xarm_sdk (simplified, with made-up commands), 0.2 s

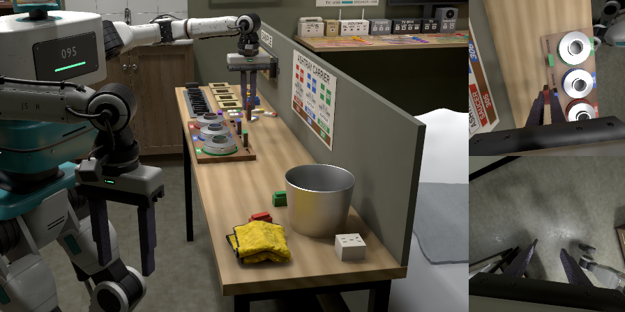R 549 -347 128, 0 0 -100, -100 -9 0, 70. L 334 577 122, 1 0 -100, -82 -57 0, 13. Base. Camera 1042 -943 606, -42 83 -36, 90 45 0
right.set_servo_cartesian([548.8, -347.1, 127.8, 180.0, 0.0, -85.0])
right.set_gripper_position(465)
left.set_servo_cartesian([334.4, 577.2, 122.1, -179.8, -0.4, -55.4])
left.set_gripper_position(88)
base.move(0.0, 0.0, 0.0)

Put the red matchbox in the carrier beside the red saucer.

right.set_servo_cartesian([548.9, -347.1, 127.7, 180.0, 0.0, -84.9])
left.set_servo_cartesian([296.2, 615.0, 127.1, -179.9, -0.3, -55.0])
left.set_gripper_position(67)
